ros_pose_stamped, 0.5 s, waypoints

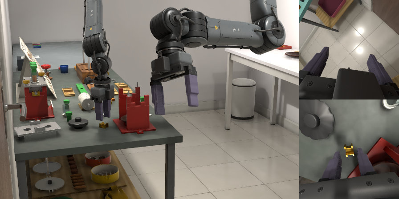R 371 -211 49, 0 0 -100, -90 -43 0, 38. L 527 493 289, 18 44 -88, 29 -88 -37, 94. Base. Camera 1136 1326 593, -52 -81 -27, -84 54 0
right_pose: {position: {x: 0.3706, y: -0.2108, z: 0.0492}, orientation: {x: -0.847, y: 0.532, z: 0.000, w: 0.002}}
right_gripper: {position: 0.0385}
left_pose: {position: {x: 0.5271, y: 0.4929, z: 0.2890}, orientation: {x: -0.962, y: -0.127, z: -0.120, w: 0.211}}
left_gripper: {position: 0.0940}
base: {forward: 0.0000, left: 0.0000, turn_left: 0.000}

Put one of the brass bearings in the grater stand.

right_pose: {position: {x: 0.3697, y: -0.2088, z: 0.0164}, orientation: {x: -0.843, y: 0.538, z: 0.001, w: 0.001}}
left_pose: {position: {x: 0.5271, y: 0.4931, z: 0.2890}, orientation: {x: -0.962, y: -0.127, z: -0.120, w: 0.211}}
